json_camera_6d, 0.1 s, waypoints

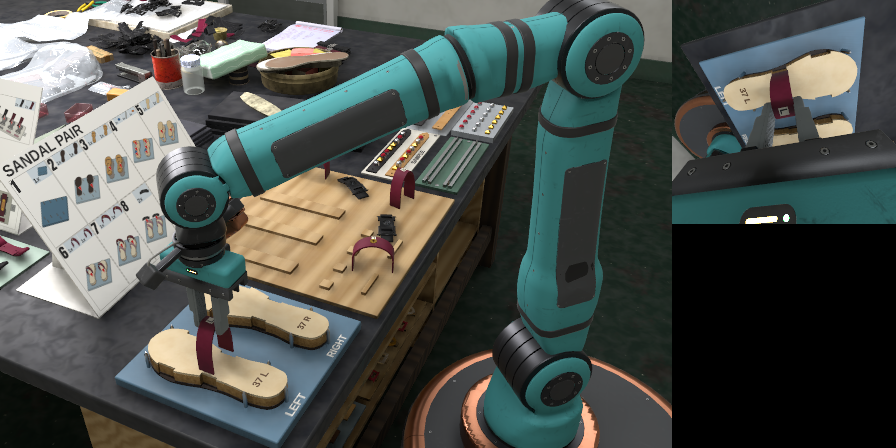R -180 140 1012, 1 83 56, -90 -24 37, 25. Camera 805, -1 -83 -55
{"arm": {"position": [-0.180, 0.140, 1.012], "rotation": [-0.445, 0.501, -0.743, -0.896, -0.241, 0.374], "gripper": 0.025}}

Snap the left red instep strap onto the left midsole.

{"arm": {"position": [-0.178, 0.148, 1.017], "rotation": [-0.432, 0.503, -0.749, -0.902, -0.234, 0.363], "gripper": 0.000}}
